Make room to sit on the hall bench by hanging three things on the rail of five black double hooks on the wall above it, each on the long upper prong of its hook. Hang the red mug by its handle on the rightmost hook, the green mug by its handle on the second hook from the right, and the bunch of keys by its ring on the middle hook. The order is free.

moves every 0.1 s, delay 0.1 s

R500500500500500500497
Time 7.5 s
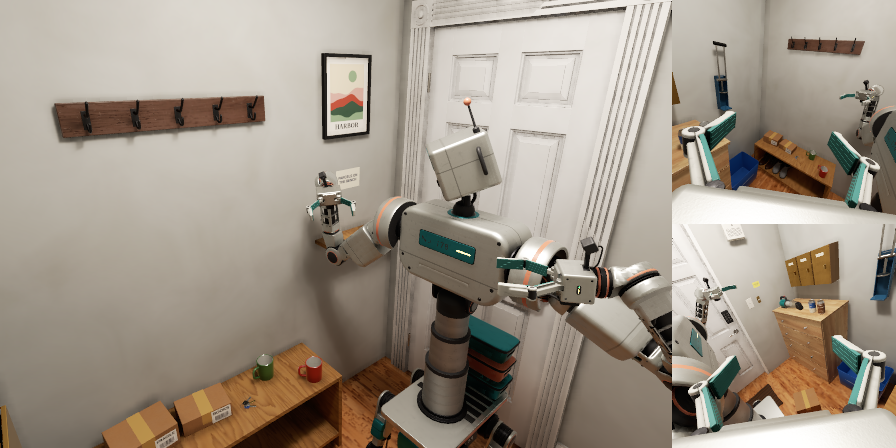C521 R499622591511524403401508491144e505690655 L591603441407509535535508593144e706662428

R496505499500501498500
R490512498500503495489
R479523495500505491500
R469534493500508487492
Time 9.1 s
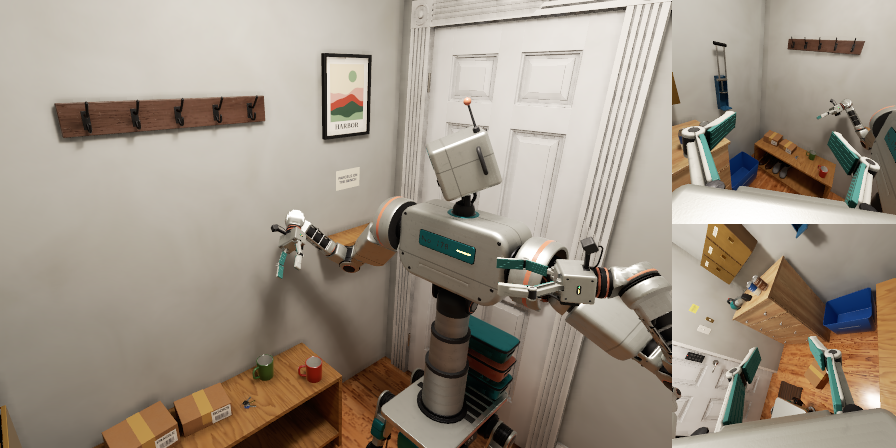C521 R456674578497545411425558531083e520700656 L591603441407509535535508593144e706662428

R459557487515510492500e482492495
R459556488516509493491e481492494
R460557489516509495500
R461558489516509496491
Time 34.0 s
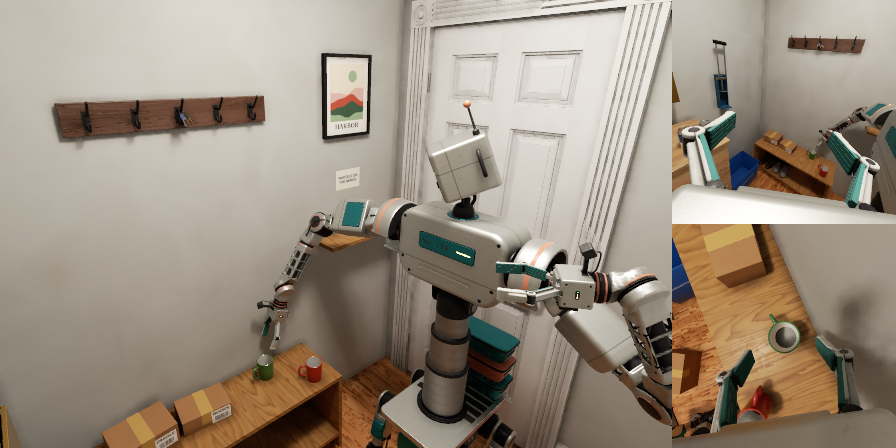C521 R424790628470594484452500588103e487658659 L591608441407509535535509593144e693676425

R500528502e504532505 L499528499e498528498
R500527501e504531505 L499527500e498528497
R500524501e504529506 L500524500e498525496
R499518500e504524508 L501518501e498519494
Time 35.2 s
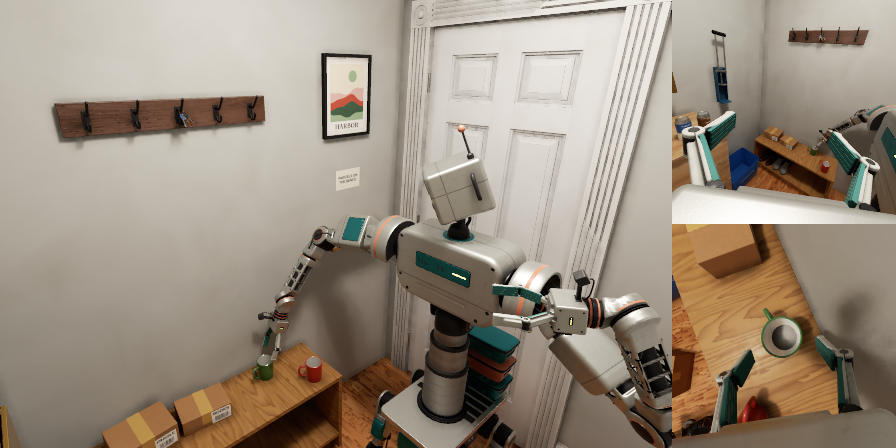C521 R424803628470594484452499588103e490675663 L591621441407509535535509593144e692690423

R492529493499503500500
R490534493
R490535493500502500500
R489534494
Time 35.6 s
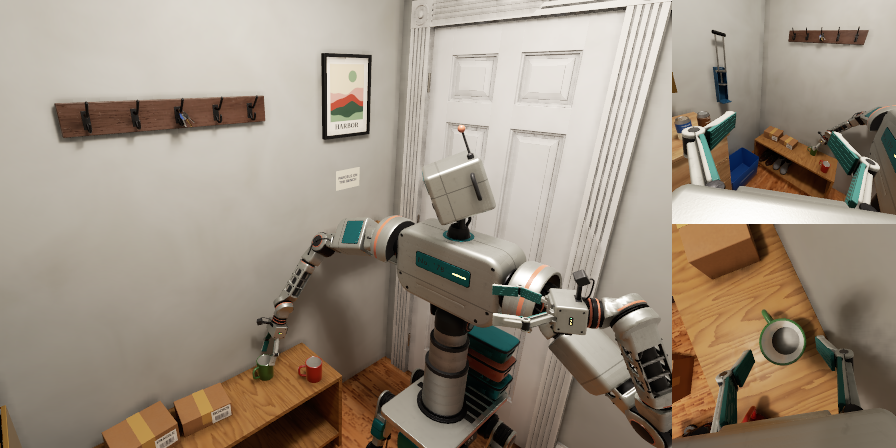C521 R422811627470594484454501589103e489683658 L591621441407509535535509593144e692690423

R490530495
R492525497
R495516499
R498508499
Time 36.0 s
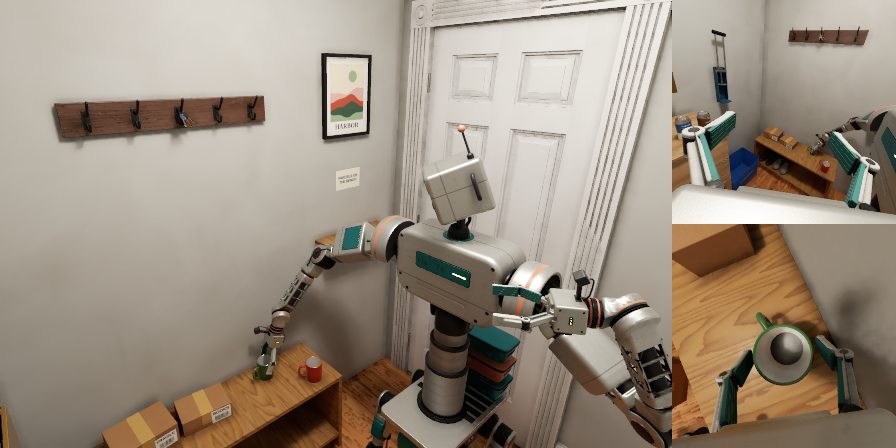C521 R419821625470594484455501589103e489694650 L591621441407509535535509593144e692690423

hold
hold
hold
R500500500500500500460
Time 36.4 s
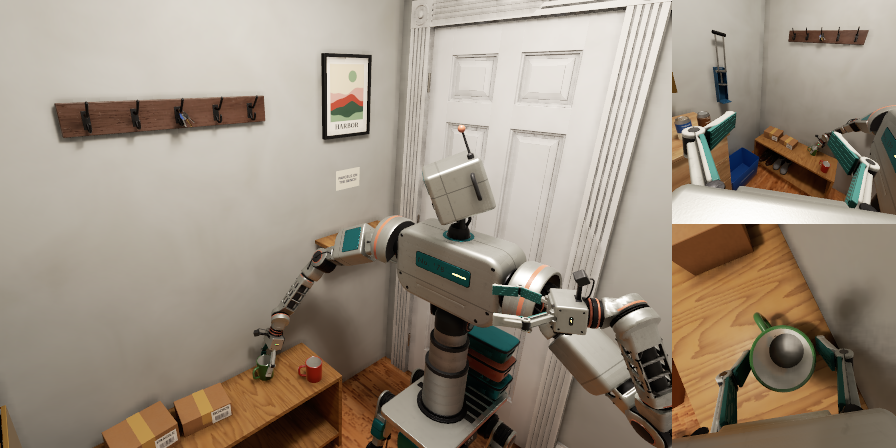C521 R418823625470594484455501589103e489696649 L591621441407509535535509593144e692690423

R500500500500500500460
R500500500500500500460
R500500500500500500460
R500500500500500500460
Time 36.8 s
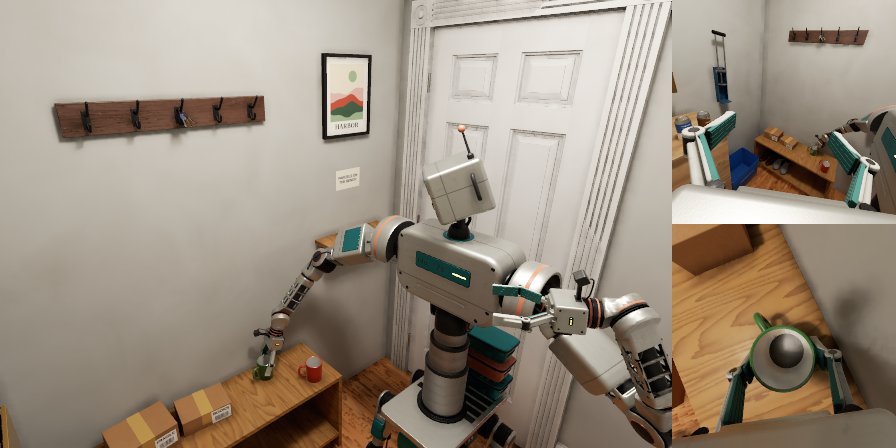C521 R418823625470594484455500589075e489696649 L591621441407509535535509593144e692690423

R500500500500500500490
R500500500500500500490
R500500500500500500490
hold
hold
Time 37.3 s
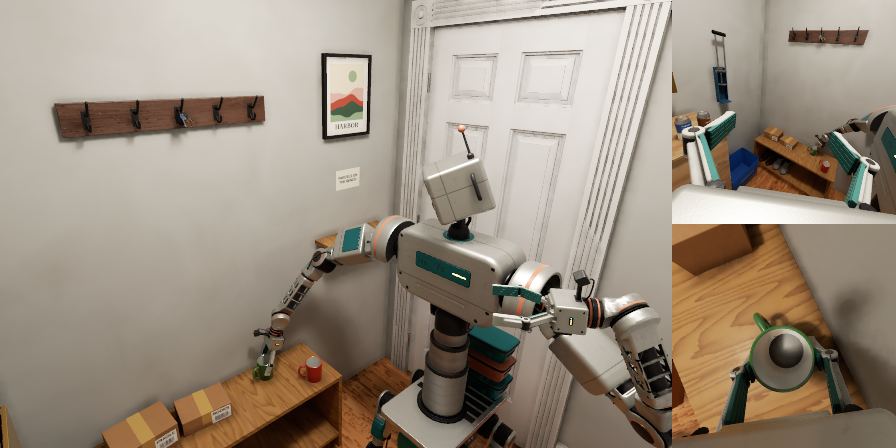C521 R418823625470594485455500589076e489696649 L591622441407509535535509593144e692690423

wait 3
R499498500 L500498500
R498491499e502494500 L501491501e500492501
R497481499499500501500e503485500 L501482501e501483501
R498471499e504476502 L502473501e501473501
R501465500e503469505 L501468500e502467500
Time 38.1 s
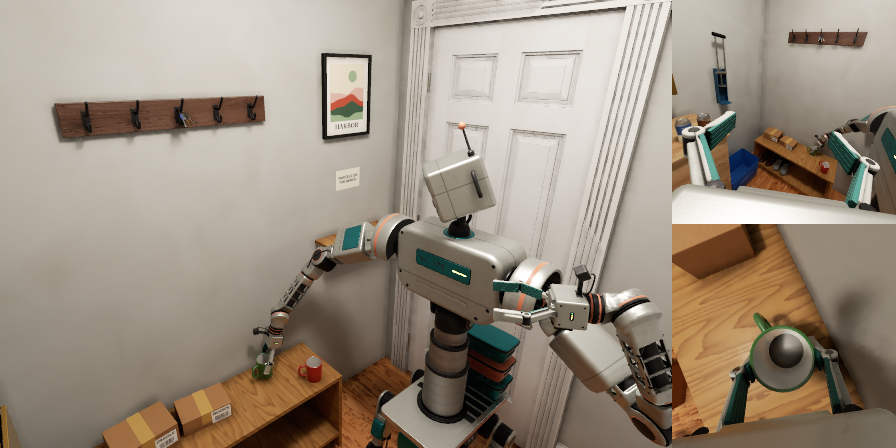C521 R417819624469594484455500589076e490694649 L592618442407509535535509593144e692688423

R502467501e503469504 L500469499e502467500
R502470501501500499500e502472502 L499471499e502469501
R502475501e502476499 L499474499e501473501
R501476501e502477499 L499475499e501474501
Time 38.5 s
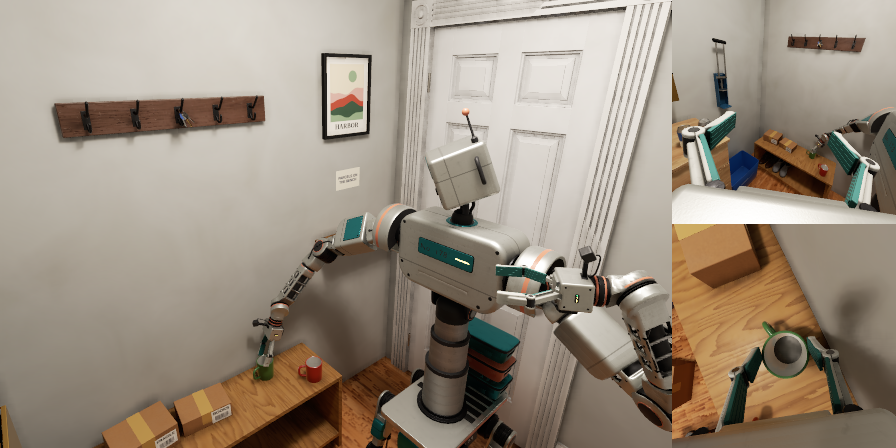C521 R418809624469594484455500589077e491684650 L592607441407509535535509593144e693677423

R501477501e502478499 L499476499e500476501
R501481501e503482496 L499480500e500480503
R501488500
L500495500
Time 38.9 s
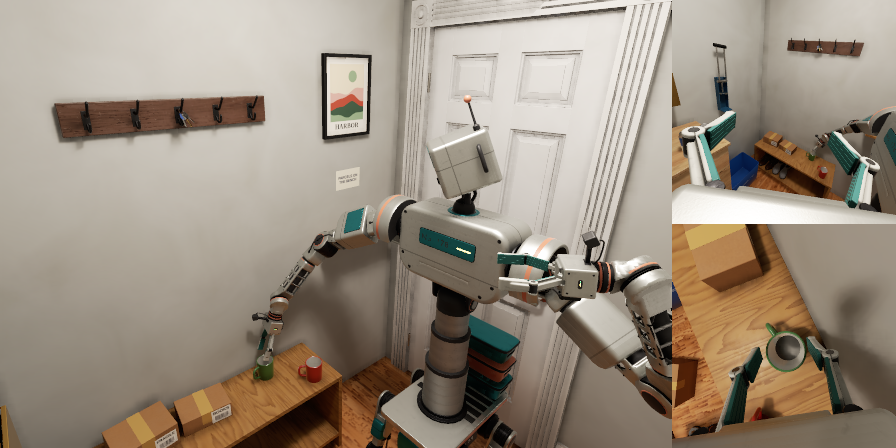C521 R418801625469594484455500589077e491677650 L591600441407509535535509593144e693669423

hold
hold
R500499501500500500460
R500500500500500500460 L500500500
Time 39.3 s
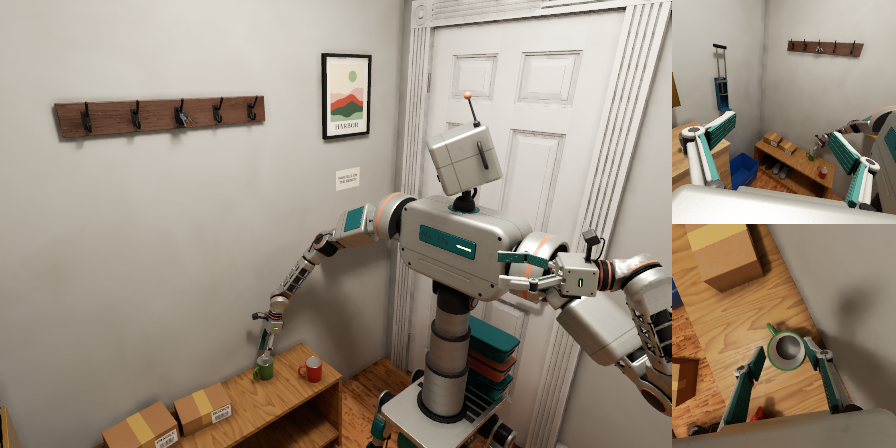C521 R418801625469594485455500589066e492676649 L591599441407509535535509593144e693668424

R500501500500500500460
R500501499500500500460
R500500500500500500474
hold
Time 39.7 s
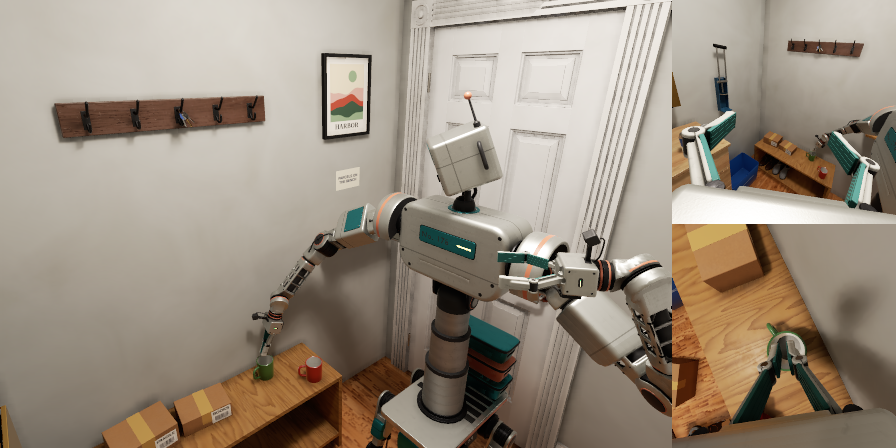C521 R418801624469594485455500589004e492676649 L591599441407509535535509593144e693668424

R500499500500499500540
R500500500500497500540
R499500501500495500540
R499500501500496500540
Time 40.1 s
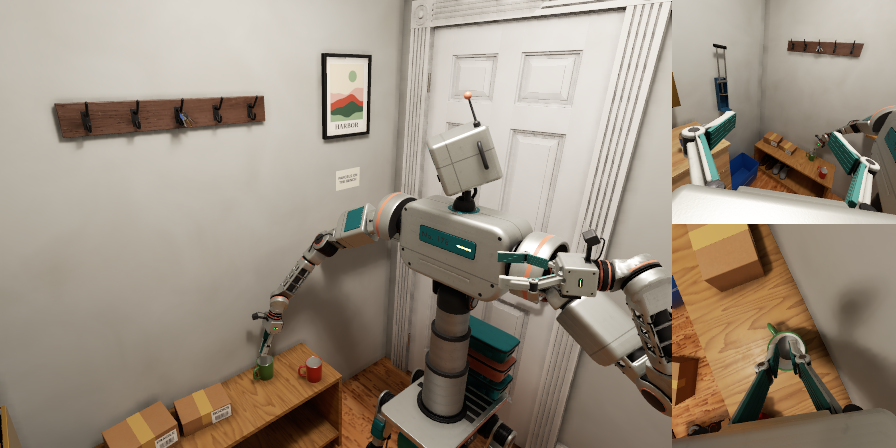C521 R418801624470594484454500589031e492676649 L591599441407509535535509593144e693668424

R499500501500498500540
R500500500500499500540
R501500500500500500525
hold
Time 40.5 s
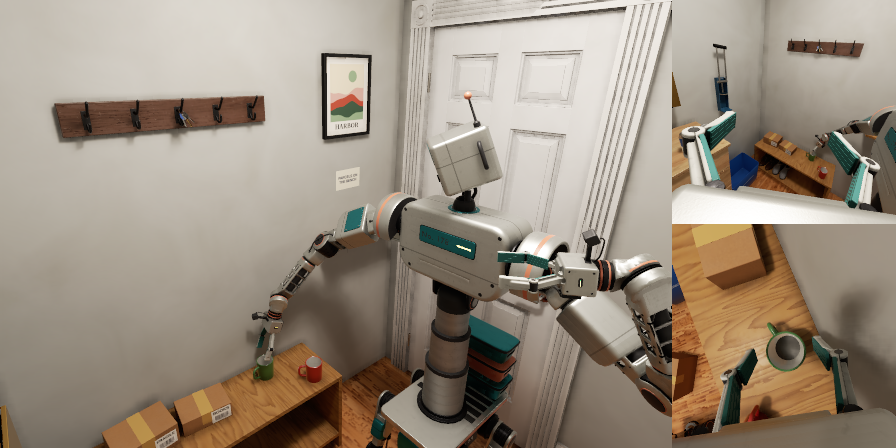C521 R418801625470594483451500587098e492676649 L591599441407509535535509593144e693668424

R500500500
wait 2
R500503500 L500503500
R500509500e500510500 L500509500e500509500
R500518500e501519500 L500519500e500519500
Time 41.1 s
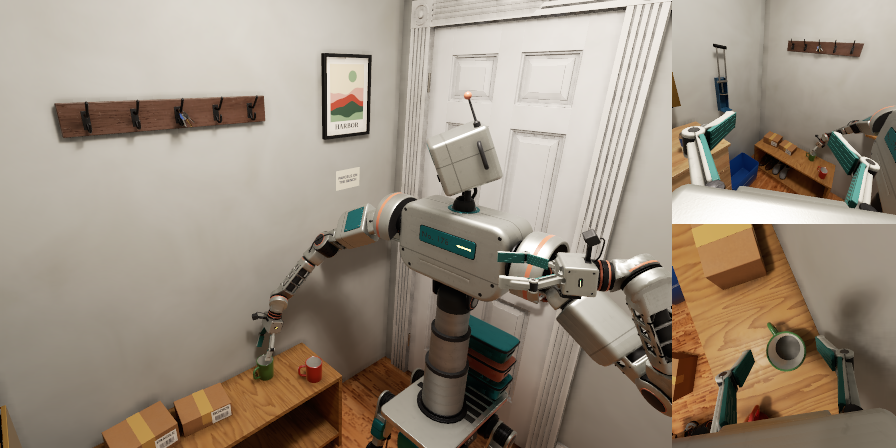C521 R418801625470594483451500587104e492677649 L591599441407509535535509593144e693668424

R501528500e501528498 L500528500e500527501
R501533500e502533496 L499533499e499532503
R501532501e501532497 L499531499e499531502
R501529501e500529499 L499529499e499529500
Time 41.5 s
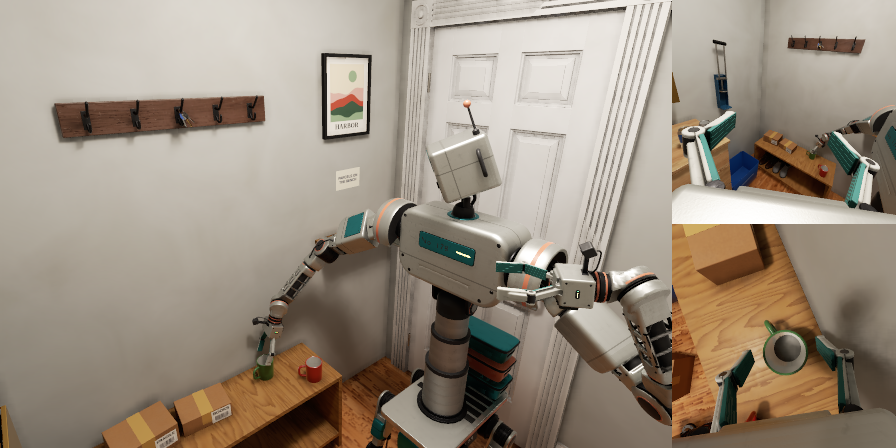C521 R418809625470594483451500587104e493685648 L591607441407509535535509593144e693676424

R500527502501500500500e499526501 L500527499e499526499
R500527501e499526502 L500526500e499526498
R500524500e498524504 L500524500e498525496
R499518500e496517507 L500519501e498520494
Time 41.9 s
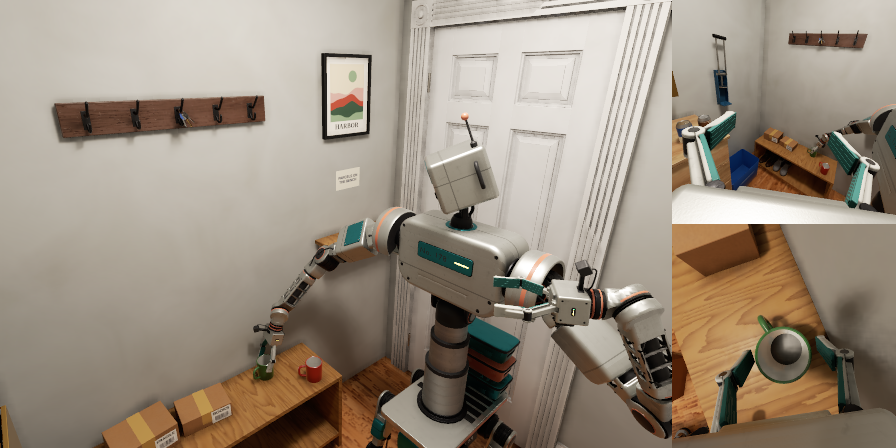C521 R418818625470594484451500587104e493694648 L591617441407509534535509593144e692685424

R498509499 L501510501
hold
hold
hold
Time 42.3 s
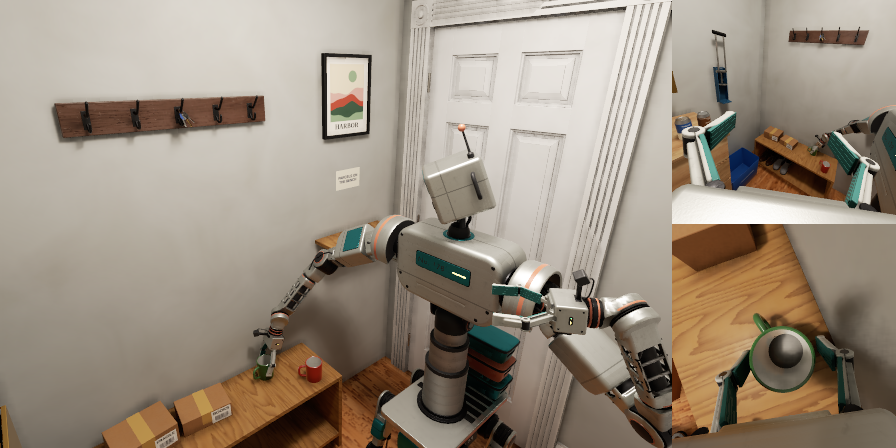C521 R418823625470594484451500587104e492698649 L591621441407509534535509593144e692690423

hold
hold
R500501500499500500460
R500500500499500500460
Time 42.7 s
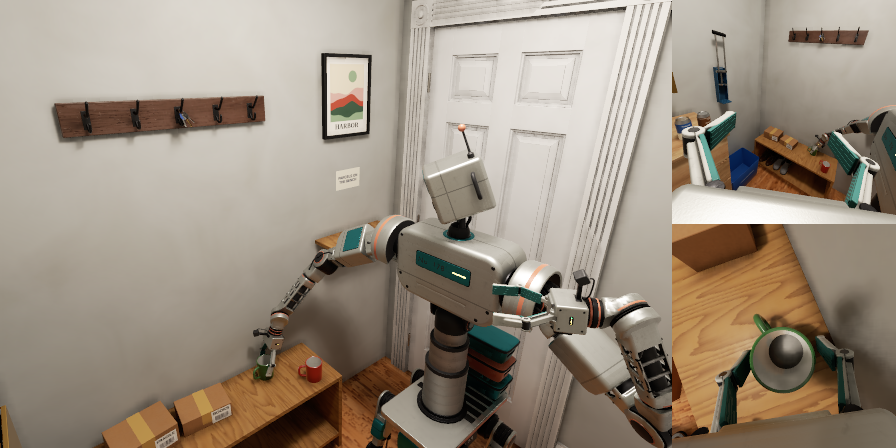C521 R418823625470594484451500587104e492698649 L591621441407509535535509593144e692690423

R500500500500500500460
R500500500500500500460
R500500501500500500460
R500500501500500500490
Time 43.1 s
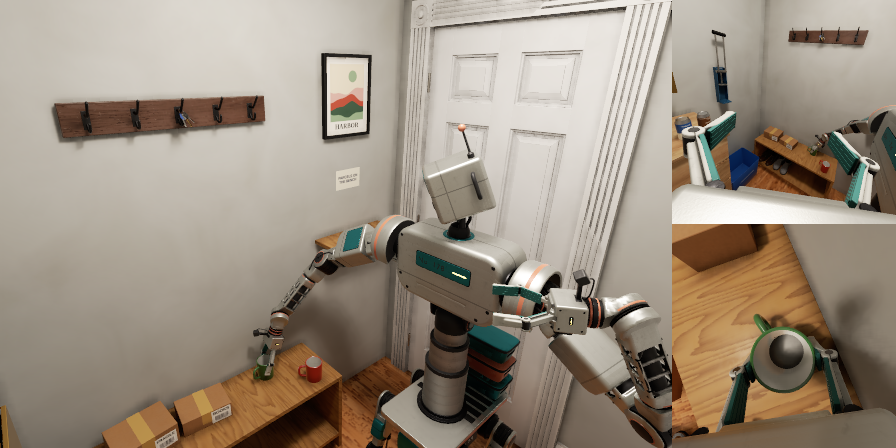C521 R418823625470594483451500587075e492698649 L591621441407509535535509593144e692690423

R500500501500500500490
R500500500500500500490
R500500500
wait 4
R500499500 L500499500
R499494499e500495501 L501494501e500495500
R499485499e501488500 L501485501e500486500
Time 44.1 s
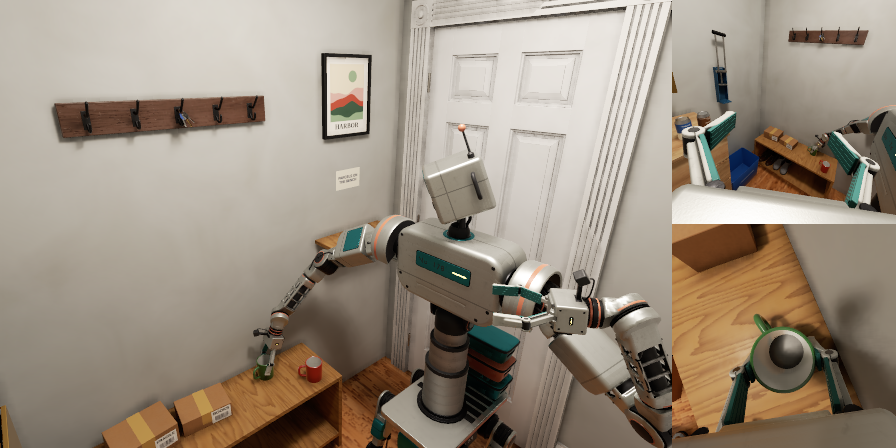C521 R418823625470594483451500587075e492698649 L591621441407509535535509593144e692690423

R498475499e502478501 L501476501e501477501
R499468500e502471503 L501470500e502469500
R501468500e502469504 L500470500e502469500
R502470501e501470504 L499472499e502470500
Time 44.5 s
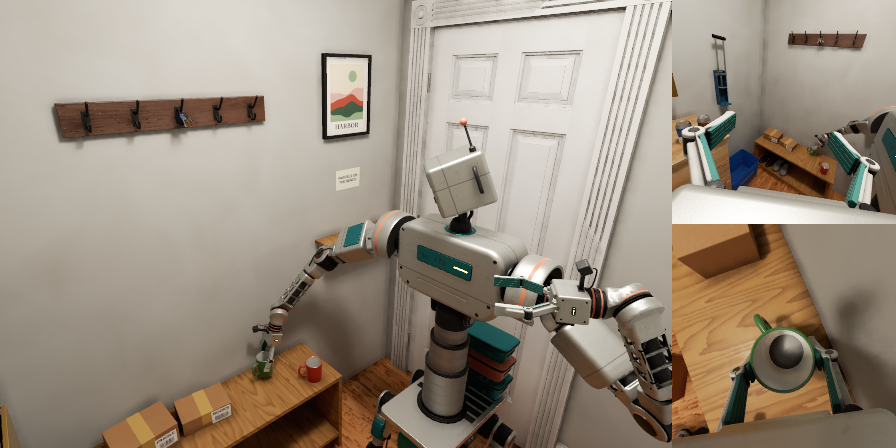C521 R417816624470594483451500587075e492693650 L592614442407509535535509593144e692683423

R502474501e502474501 L499475499e501474501
R502475501e502475500 L500476499e501475502
R501475501e501475499 L500476499e501475502
R501477501e501477497 L499478499e500478503
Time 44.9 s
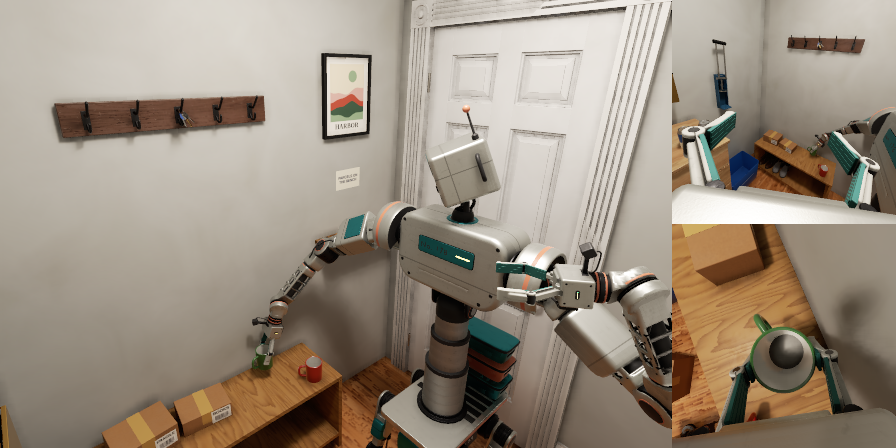C521 R418807624470594483451500587075e493683650 L592605441407509535535509593144e693674423

R500484501e501484496 L500485500e500485503
Re501493496
R500497500
hold
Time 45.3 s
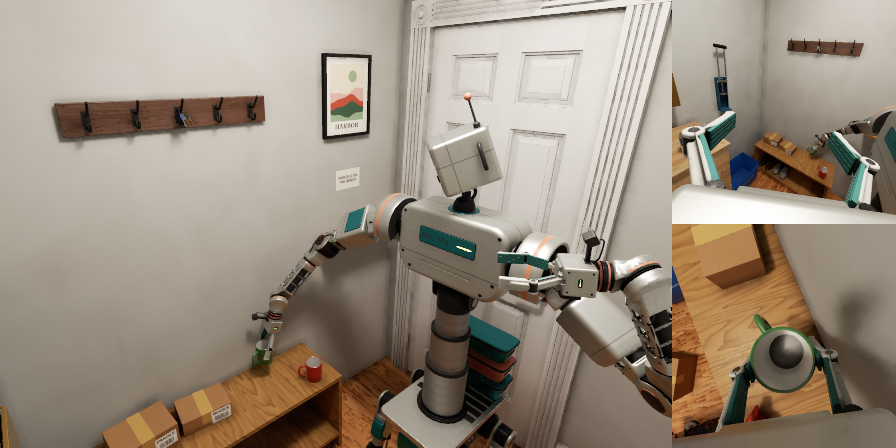C521 R418801625470594483451500587075e493678649 L591600441407509535535509593144e693668424

hold
R499490494497500501500
R498480487493501502500
R496466478487502503500
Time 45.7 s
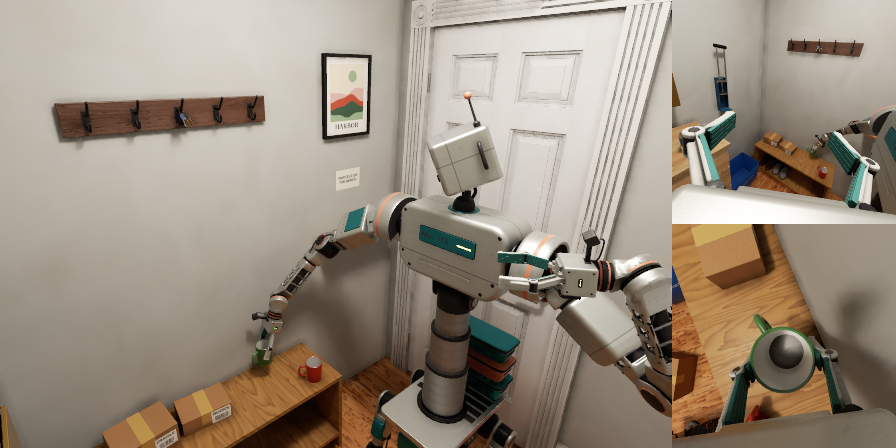C521 R418801624470594483451501587075e493677649 L591600441407509535535509593144e693668424

R496455472482503504500
R495446466479504505500
R495441462477504505500
R494437460477505505500
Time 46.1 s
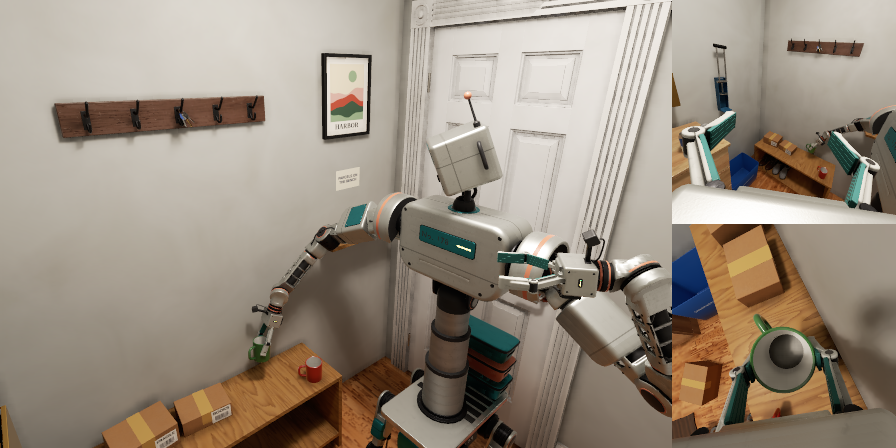C521 R417788616465588468454514588075e495670658 L591599441407509535535509593144e693668424

R494436460477505505500
R493435461477506505500
R494436462478506505500
R494435464478506505500
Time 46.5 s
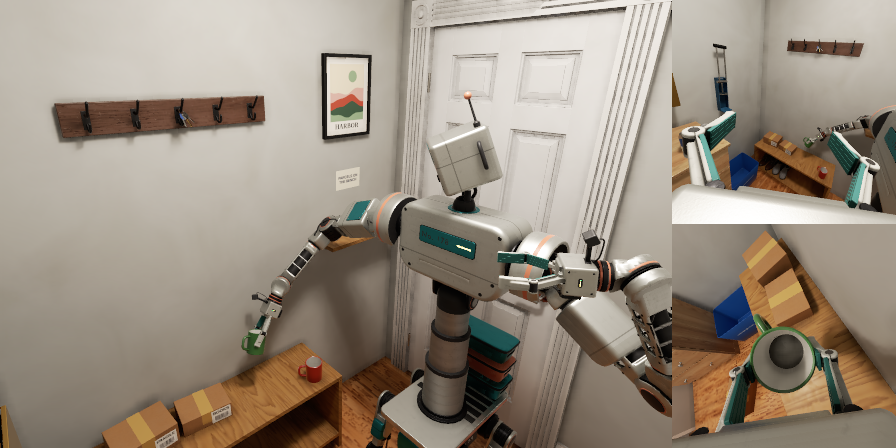C521 R415768603458575449458533584075e498663666 L591599441407509535535509593144e693668424

R495435464479506505500
R494435466479507505500
R495434466480507505500
R494434468480507505500
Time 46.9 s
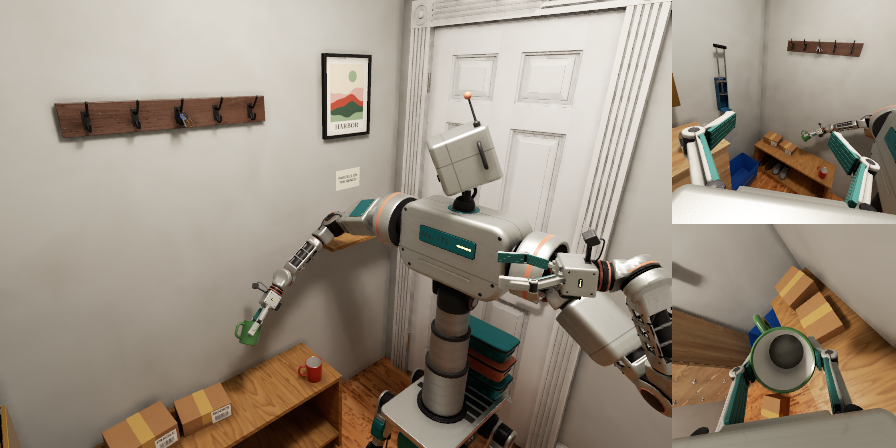C521 R413747591450559437462551577075e503661672 L591599441407509535535509593144e693668424

R495433468481507505500
R495433470482508505500
R496432471482508505500
R496432472482508505500
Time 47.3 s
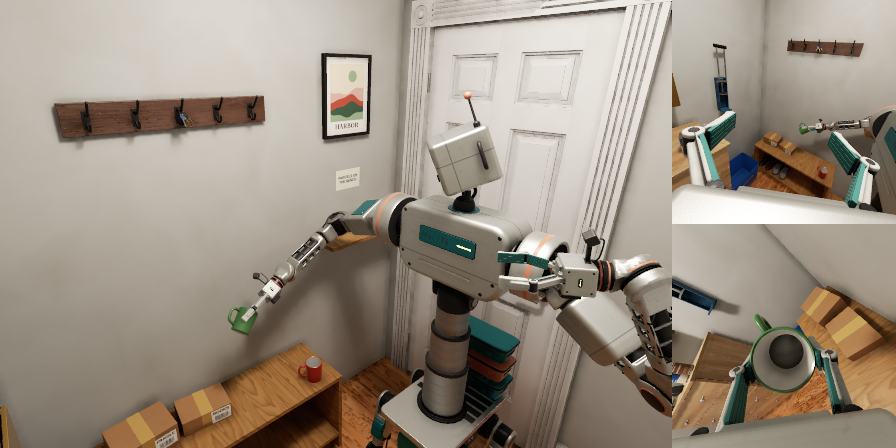C521 R411725580441542431465564568075e507661675 L591599441407509535535509593144e693668424

R497432474483508505500
R497431475484508505500
R497431477484508504500
R497430478485508504500
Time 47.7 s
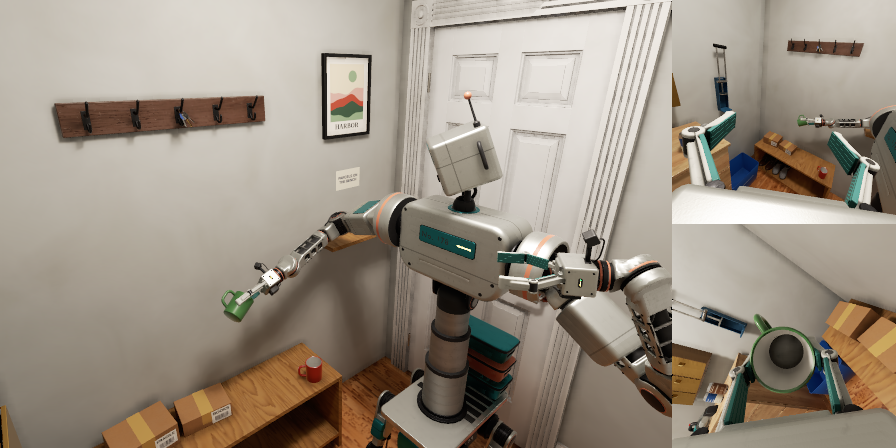C521 R410703571432525431468575558075e509661676 L591599441407509535535509593144e693668424

R497430480485508504500
R498429482486508504500
R499429484486508504500
R499428486487508504500
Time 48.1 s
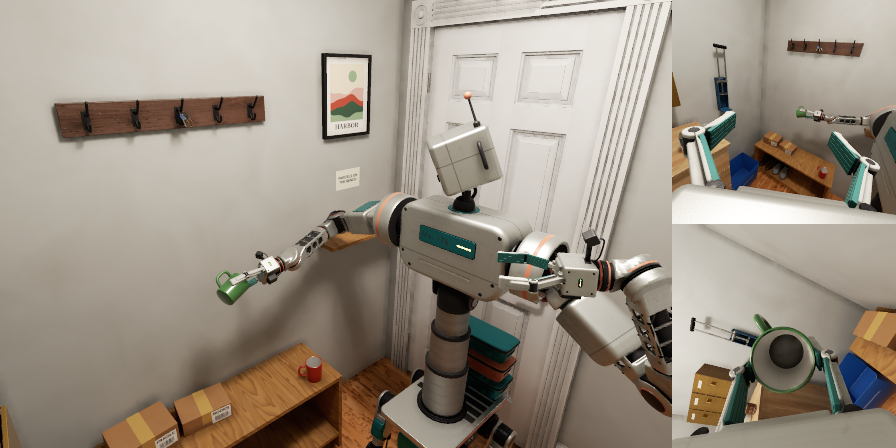C521 R408680565425510435470582548075e506659675 L591599441407509535535509593144e693668424

R499428488488508504500e485488493
R499428490489507504500e483485491
R499428492489507504500e483483492
R500428495490507504500
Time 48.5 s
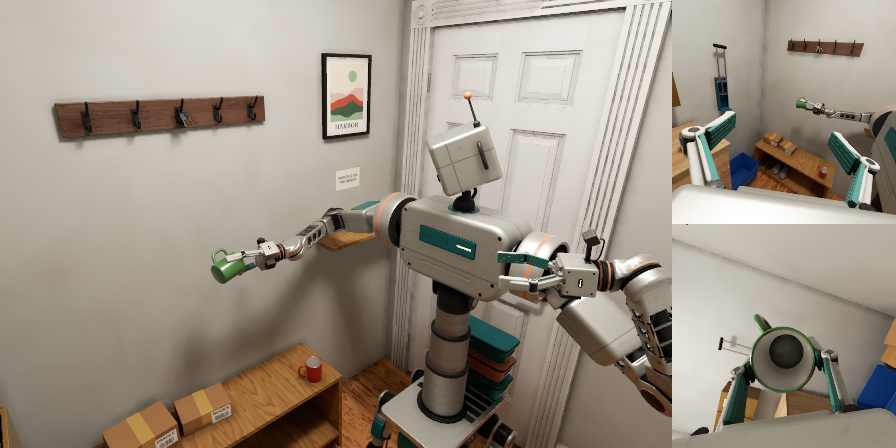C521 R408656560419498441470587539075e501655673 L591599441407509535535509593144e693668424

R500427498490507504500
R500428500491507503500
R501427503492507503500
R501428506493507503500
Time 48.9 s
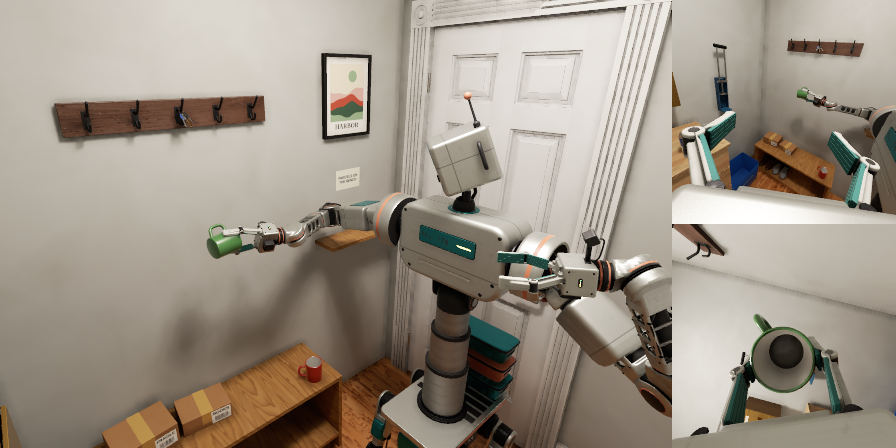C521 R407632559415489449470590531075e495648670 L591599441407509535535509593144e693668424

R502428508493506502500
R502429511493506502500
R502429513494505502500
R502429516495505502500
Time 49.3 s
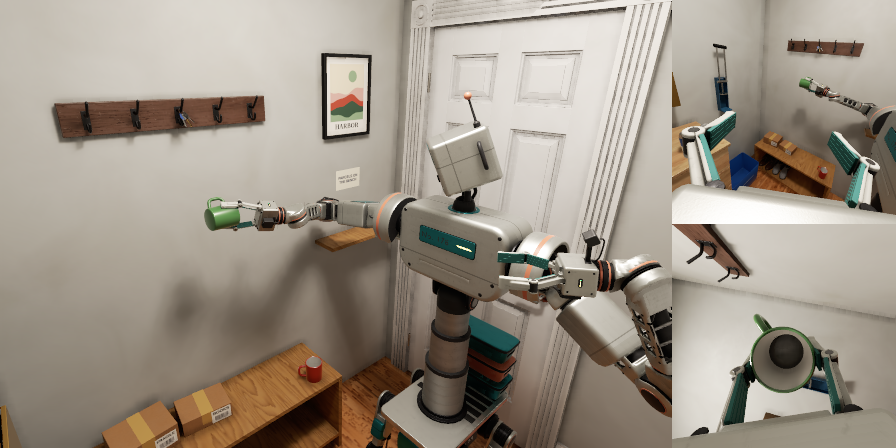C521 R408608561411484457470592526075e491642667 L591599441407509535535509593144e693668424

R502429518495504501500
R503430521496504500500
R503431523496503500500
R504432526497503500500
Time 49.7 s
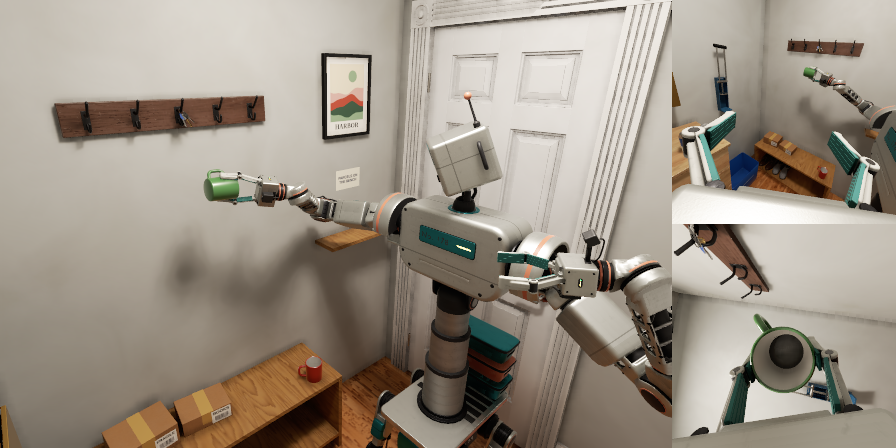C521 R408585567409481463471593523075e487641662 L591599441407509535535509593144e693668424

R504434528497503500500
R504434530498502499500
R504436532498502498500
R505436534499501498500
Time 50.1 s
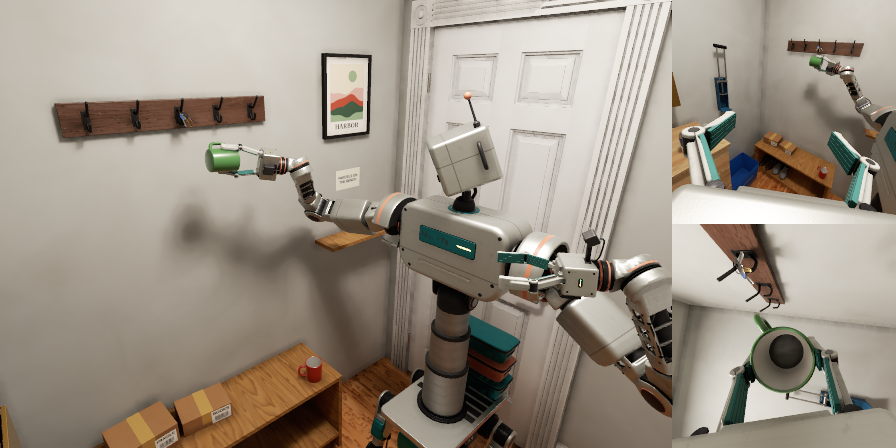C521 R409564576408482466474594521075e482637655 L591599441407509535535509593144e693668424

R505438536499501498500
R506439538500501497500
R506441540500500497500
R506444540500500497500
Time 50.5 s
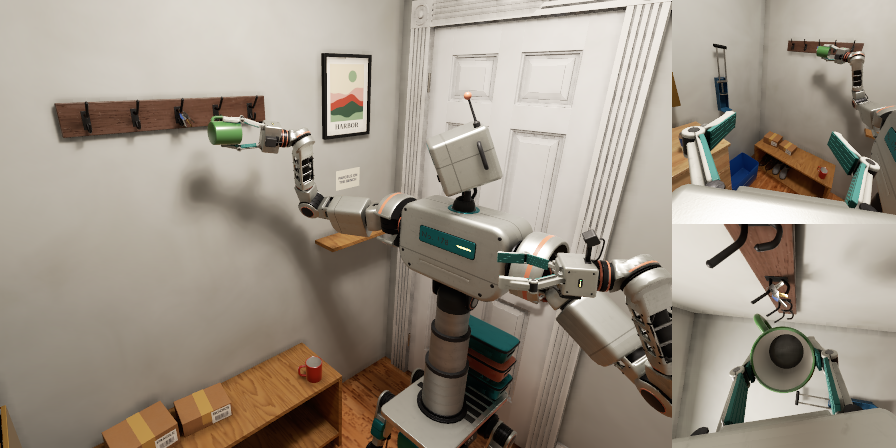C521 R410543588407485468478595521075e477628647 L591599441407509535535509593144e693668424

R505448538500500497500
R505458531500500497500
R504469522
R503482513
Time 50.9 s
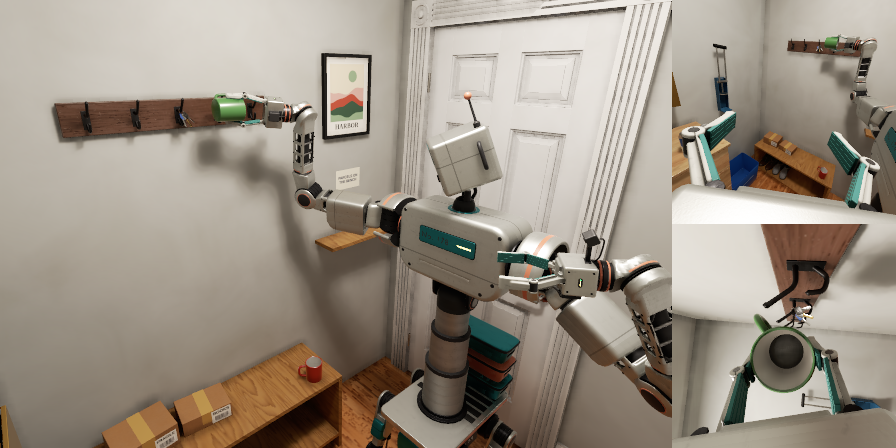C521 R412526601406490467482596522075e475615639 L591599441407509535535509593144e693668424

R501491506
hold
hold
R500499500500500500500
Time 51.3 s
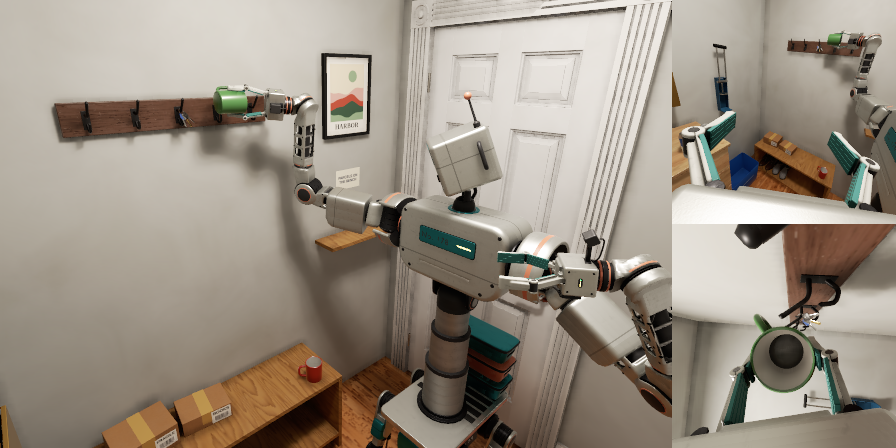C521 R412522604406491467483596522075e475611638 L591599441407509535535509593144e693668424

hold
hold
R497506504
R494512507500501499500
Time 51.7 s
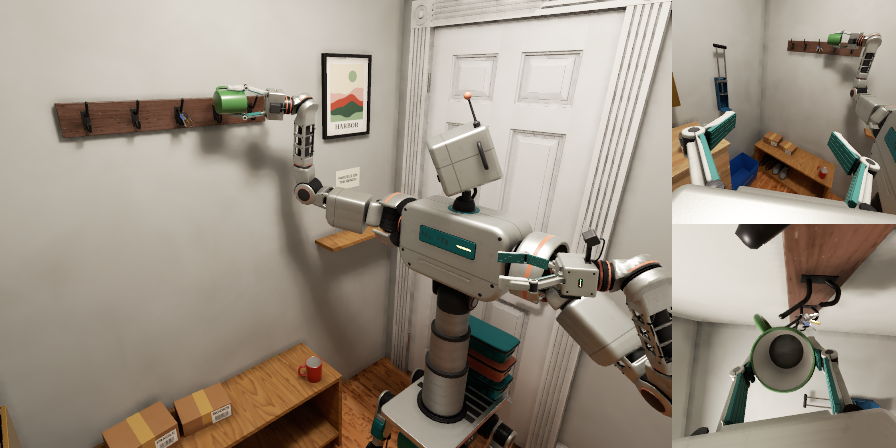C521 R412522604406491467483596522075e475611637 L591599441407509535535509593144e693668424

R492516510
R491517511
R492518511
R492518511
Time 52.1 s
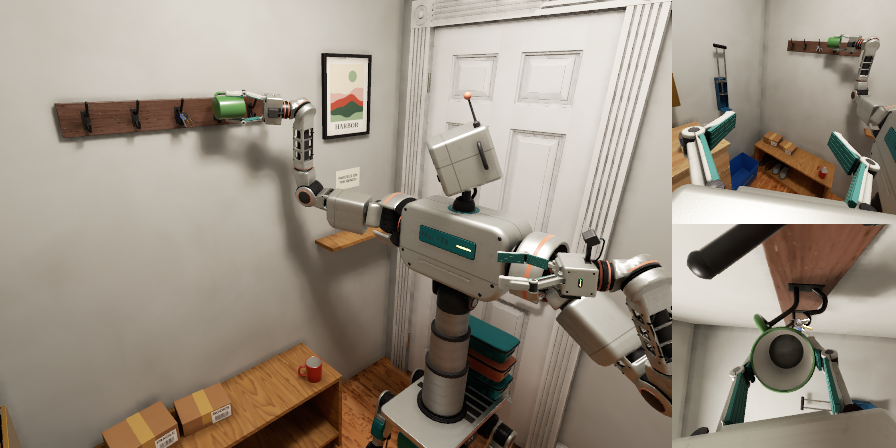C521 R409527607406492468484596522075e475615641 L591599441407509535535509593144e693668424

R493517510
R493516509
R495514506
R496513505
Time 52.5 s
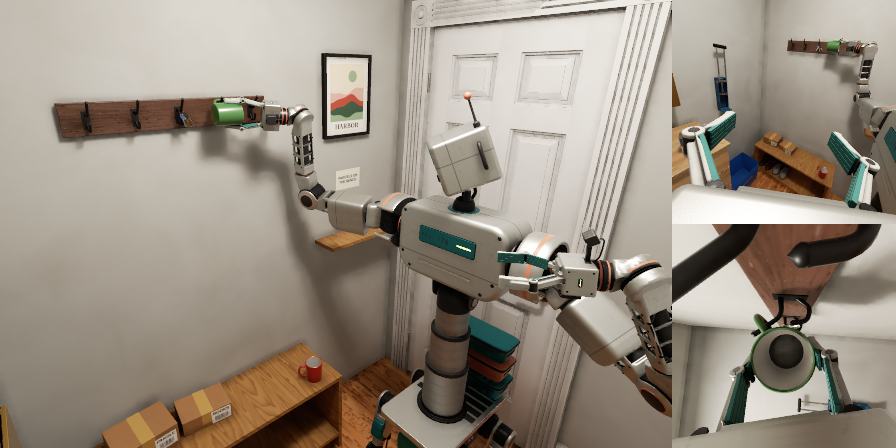C521 R407533611406492468484596522075e478620648 L591599441407509535535509593144e693668424

R497511504
R498509504
R499506503e501505503
Re499503499
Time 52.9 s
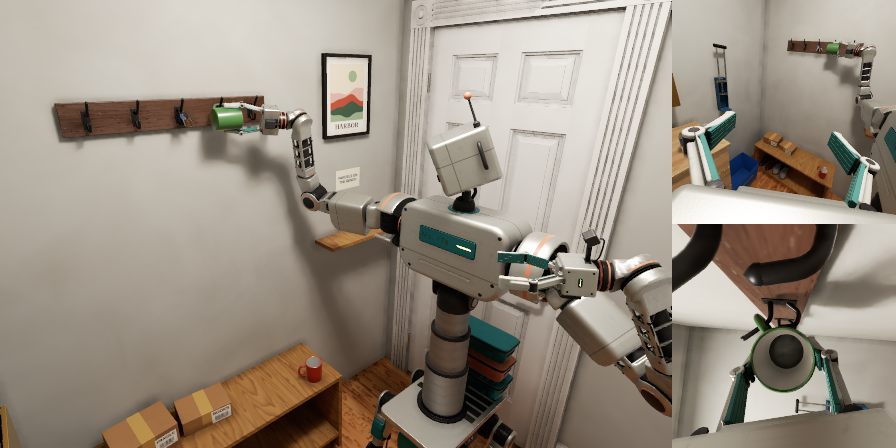C521 R406537612406492468484596522075e480623652 L591599441407509535535509593144e693668424

hold
R500501499
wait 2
R500501499499500499525
hold
